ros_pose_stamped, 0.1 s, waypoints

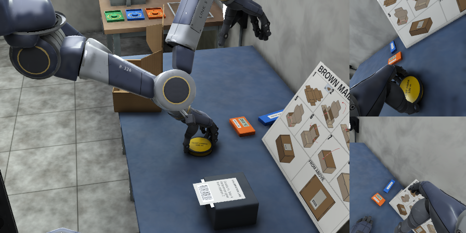R 602 -213 1183, 0 0 -100, 100 0 0, 96, tips 15 -12 123, 21 106 124, 4 106 125, -13 107 122, -28 103 103. L 507 -182 836, 0 0 -100, -100 -1 0, 77, tips 15 0 125, 22 -92 125, 3 -92 125, -12 -85 122, -27 -85 110. Base. Camera -36 -1085 1638, 38 74 -55, 89 -45 0
right_pose: {position: {x: 0.6021, y: -0.2132, z: 1.1831}, orientation: {x: 0.706, y: 0.708, z: 0.000, w: 0.000}}
right_gripper: {position: 0.0960}
right_thumb: {thumb_x: 0.0153, thumb_y: -0.0122, thumb_z: 0.1229}
right_index: {index_x: 0.0209, index_y: 0.1061, index_z: 0.1240}
right_middle: {middle_x: 0.0040, middle_y: 0.1058, middle_z: 0.1250}
right_ring: {ring_x: -0.0127, ring_y: 0.1071, ring_z: 0.1216}
right_little: {little_x: -0.0275, little_y: 0.1031, little_z: 0.1029}
left_pose: {position: {x: 0.5075, y: -0.1820, z: 0.8364}, orientation: {x: 0.711, y: -0.703, z: 0.000, w: 0.001}}
left_gripper: {position: 0.0772}
left_thumb: {thumb_x: 0.0149, thumb_y: 0.0004, thumb_z: 0.1246}
left_index: {index_x: 0.0216, index_y: -0.0918, index_z: 0.1252}
left_middle: {middle_x: 0.0035, middle_y: -0.0919, middle_z: 0.1252}
left_ring: {ring_x: -0.0123, ring_y: -0.0854, ring_z: 0.1216}
left_little: {little_x: -0.0270, little_y: -0.0854, little_z: 0.1103}
base: {forward: 0.0000, left: 0.0000, turn_left: 0.000}

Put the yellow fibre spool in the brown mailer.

right_pose: {position: {x: 0.6022, y: -0.2135, z: 1.1829}, orientation: {x: 0.706, y: 0.709, z: -0.001, w: 0.002}}
right_gripper: {position: 0.0929}
right_thumb: {thumb_x: 0.0153, thumb_y: -0.0032, thumb_z: 0.1239}
right_index: {index_x: 0.0209, index_y: 0.0981, index_z: 0.1250}
right_middle: {middle_x: 0.0040, middle_y: 0.1008, middle_z: 0.1250}
right_ring: {ring_x: -0.0127, ring_y: 0.1031, ring_z: 0.1217}
right_little: {little_x: -0.0275, little_y: 0.0991, little_z: 0.1049}
left_pose: {position: {x: 0.5081, y: -0.1817, z: 0.8475}, orientation: {x: 0.711, y: -0.703, z: 0.000, w: 0.001}}
left_gripper: {position: 0.0625}
left_thumb: {thumb_x: 0.0157, thumb_y: -0.0222, thumb_z: 0.1250}
left_index: {index_x: 0.0204, index_y: -0.0780, index_z: 0.1259}
left_middle: {middle_x: 0.0038, middle_y: -0.0858, middle_z: 0.1250}
left_ring: {ring_x: -0.0122, ring_y: -0.0836, ring_z: 0.1216}
left_little: {little_x: -0.0279, little_y: -0.0884, little_z: 0.1089}
base: {forward: -0.0001, left: 0.0004, turn_left: 0.000}
